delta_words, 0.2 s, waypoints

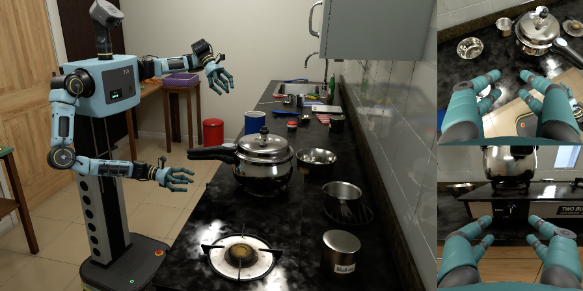R -136 659 1201, 96 14 -25, -25 0 -97, 57, tips 19 -37 131, 19 37 131, -19 37 131, -19 -37 131. L 26 326 1432, 49 74 -46, -68 0 -74, 30, tips 19 23 131, 19 -23 131, -19 -23 131, -19 23 131. Base. Camera 735, 0 38 92, 100 1 0

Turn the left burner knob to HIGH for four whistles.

R right 14 down 3 near 3 tipright 2 close 23t500512500i500488500m500488500r500512500 L right 0 close 1t500500500i500500500m500500500r500500500
